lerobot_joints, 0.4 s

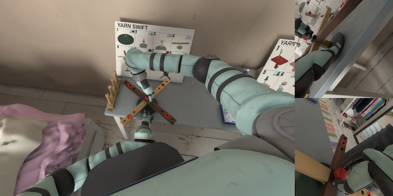R joints 61 31 -68 71 139 -134 -90, 419 -150 95, -1 0 -100, -98 -21 1, 24, tips 13 23 104, 18 59 105, 3 60 105. L joints 26 4 -76 90 10 -91 86, 302 -91 0, 10 11 -99, -90 44 -4, 25, tips 47 -87 63, 23 -121 81, 4 -129 86. Torso joints 280. Base. Camera 110 -17 671, 46 -20 -87, -33 -94 4
{"right_j1.pos": 61.4, "right_j2.pos": 31.0, "right_j3.pos": -68.0, "right_j4.pos": 71.2, "right_j5.pos": 139.4, "right_j6.pos": -134.5, "right_j7.pos": -90.4, "right_grip.pos": 30, "right_thumb_x.pos": 13.0, "right_thumb_y.pos": 23.1, "right_thumb_z.pos": 104.1, "right_index_x.pos": 17.7, "right_index_y.pos": 59.4, "right_index_z.pos": 105.1, "right_middle_x.pos": 3.3, "right_middle_y.pos": 59.5, "right_middle_z.pos": 104.9, "left_j1.pos": 26.4, "left_j2.pos": 3.7, "left_j3.pos": -76.1, "left_j4.pos": 90.2, "left_j5.pos": 9.9, "left_j6.pos": -91.2, "left_j7.pos": 85.9, "left_grip.pos": 31, "left_thumb_x.pos": 46.9, "left_thumb_y.pos": -87.2, "left_thumb_z.pos": 62.5, "left_index_x.pos": 22.6, "left_index_y.pos": -120.6, "left_index_z.pos": 81.2, "left_middle_x.pos": 3.5, "left_middle_y.pos": -128.9, "left_middle_z.pos": 85.6, "t1.pos": 280.0, "forward.pos": 0.0, "left.pos": 0.0, "turn_left.pos": 0.0}

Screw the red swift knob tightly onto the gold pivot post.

{"right_j1.pos": 58.0, "right_j2.pos": 34.9, "right_j3.pos": -63.3, "right_j4.pos": 72.5, "right_j5.pos": 137.9, "right_j6.pos": -122.9, "right_j7.pos": -81.8, "right_grip.pos": 10, "right_thumb_x.pos": 14.1, "right_thumb_y.pos": 41.3, "right_thumb_z.pos": 98.0, "right_index_x.pos": 17.5, "right_index_y.pos": 45.7, "right_index_z.pos": 101.2, "right_middle_x.pos": 4.1, "right_middle_y.pos": 50.7, "right_middle_z.pos": 102.9, "left_j1.pos": 26.6, "left_j2.pos": 3.2, "left_j3.pos": -75.3, "left_j4.pos": 89.2, "left_j5.pos": 12.1, "left_j6.pos": -91.5, "left_j7.pos": 84.7, "left_grip.pos": 12, "left_thumb_x.pos": 47.0, "left_thumb_y.pos": -87.5, "left_thumb_z.pos": 62.7, "left_index_x.pos": 22.6, "left_index_y.pos": -120.5, "left_index_z.pos": 81.4, "left_middle_x.pos": 5.8, "left_middle_y.pos": -114.7, "left_middle_z.pos": 98.4, "t1.pos": 279.7, "forward.pos": 0.0, "left.pos": 0.0, "turn_left.pos": 0.0}
